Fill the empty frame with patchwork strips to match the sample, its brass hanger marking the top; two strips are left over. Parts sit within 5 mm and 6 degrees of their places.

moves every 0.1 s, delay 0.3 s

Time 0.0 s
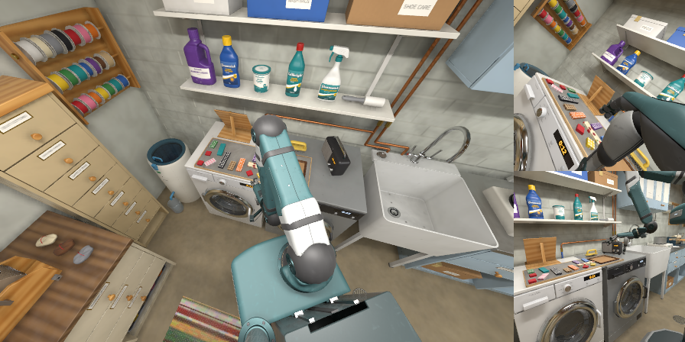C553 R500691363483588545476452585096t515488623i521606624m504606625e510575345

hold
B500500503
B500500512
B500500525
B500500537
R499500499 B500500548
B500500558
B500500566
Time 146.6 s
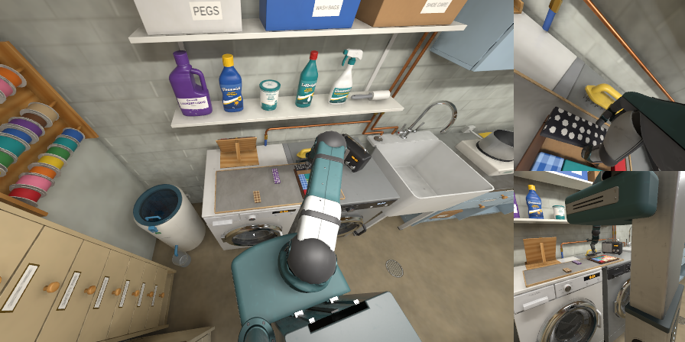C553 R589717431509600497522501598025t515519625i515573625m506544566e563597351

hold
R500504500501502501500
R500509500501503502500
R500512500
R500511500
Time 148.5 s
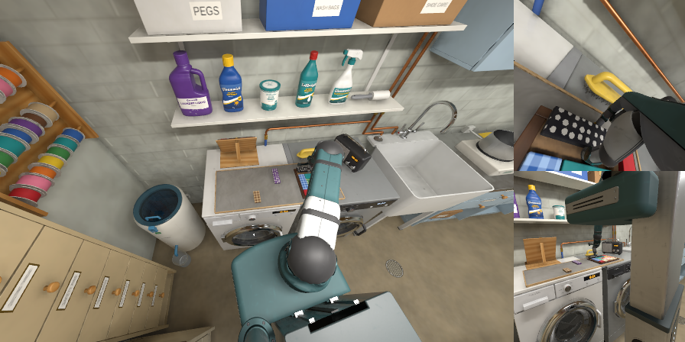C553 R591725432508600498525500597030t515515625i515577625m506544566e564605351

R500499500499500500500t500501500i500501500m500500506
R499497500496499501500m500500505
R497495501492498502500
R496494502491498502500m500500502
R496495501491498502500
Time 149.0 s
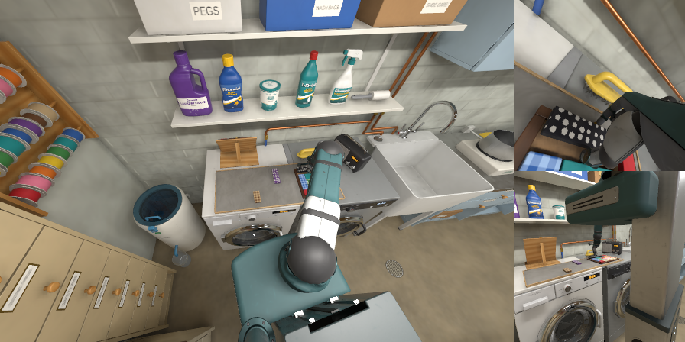C553 R591725432507600496525502597031t515515625i515578625m506544572e564604351

R498497500m500500501
R499499498
R501500494499500500500
R501501491499501500500
R502502489
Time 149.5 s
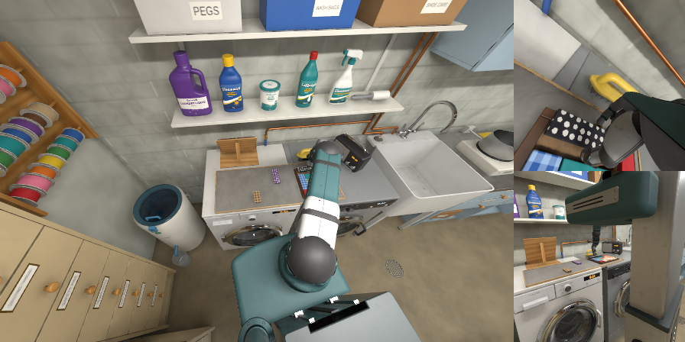C553 R590723431505599485522514597030t515515625i515578625m506544574e563605351

R502502488500501500500
R502502490
R501502493500501500500
R501501496
hold
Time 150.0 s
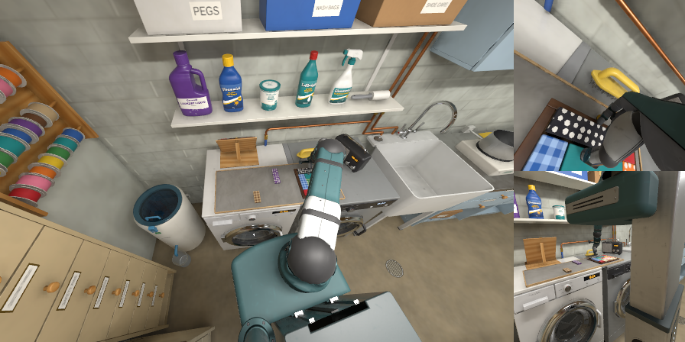C553 R590723426504599484523514596031t515515625i515579625m506543574e564602351

R500498502
R500495504
R500492500
R501490494
R502493488500501500500
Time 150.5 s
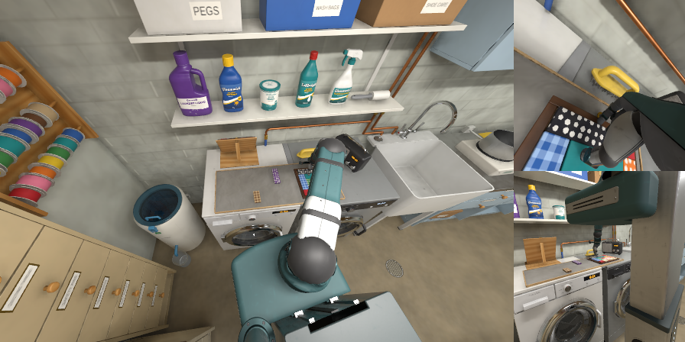C553 R591723426504599484523514596031t515515625i515579625m506543574e564601351

R502499486
R502505491
R501507497
R500505499
hold
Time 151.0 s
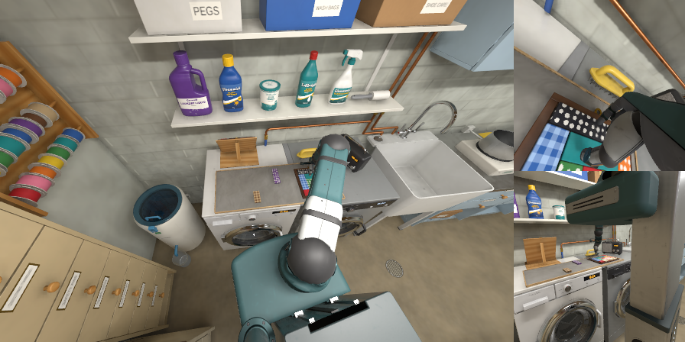C553 R591721421504599485524514596031t515515625i515579625m506543574e565596350

hold
R500500500
R500499501t500494500i500506500
R500491500t500484500i500516500
R500482499500501500500
R499475495502503501500
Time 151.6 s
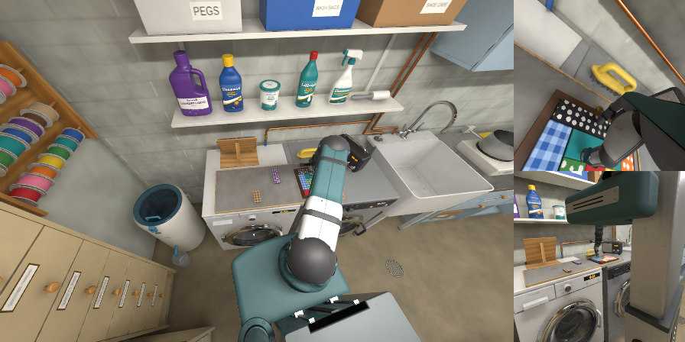C553 R591722421504599484524514596031t515515625i515579625m506543574e565597350

R497472490504505501500
R495473484507508502500
R493476478510511503500
R492477475512511503500
R492476473512510503500
